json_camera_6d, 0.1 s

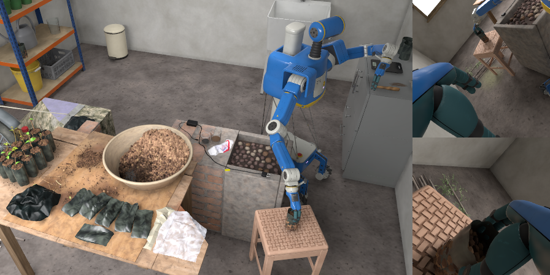R 467 411 1948, 0 78 63, 7 63 -77, 60, tips 16 10 125, 21 86 126, 4 84 125. L 1073 -341 2320, 0 77 64, 51 -55 67, 96, tips 15 12 123, 21 -106 124, 4 -106 125. Base. Camera 2137, 0 -77 -63
{"right": {"position": [0.467, 0.411, 1.948], "rotation": [0.997, -0.047, 0.056, 0.074, 0.630, -0.773], "gripper": 0.060, "thumb": [0.016, 0.010, 0.125], "index": [0.021, 0.086, 0.126], "middle": [0.004, 0.084, 0.125]}, "left": {"position": [1.073, -0.341, 2.320], "rotation": [-0.862, -0.325, 0.389, 0.507, -0.546, 0.667], "gripper": 0.096, "thumb": [0.015, 0.012, 0.123], "index": [0.021, -0.106, 0.124], "middle": [0.004, -0.106, 0.125]}, "base": [0.000, 0.000, 0.000]}

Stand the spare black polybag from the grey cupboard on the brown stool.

{"right": {"position": [0.467, 0.416, 1.951], "rotation": [0.997, -0.047, 0.057, 0.074, 0.629, -0.774], "gripper": 0.045, "thumb": [0.016, 0.022, 0.124], "index": [0.021, 0.079, 0.125], "middle": [0.004, 0.080, 0.125]}, "left": {"position": [1.073, -0.341, 2.321], "rotation": [-0.862, -0.325, 0.389, 0.507, -0.545, 0.668], "gripper": 0.096, "thumb": [0.015, 0.012, 0.123], "index": [0.021, -0.106, 0.124], "middle": [0.004, -0.106, 0.125]}, "base": [0.000, 0.000, 0.000]}
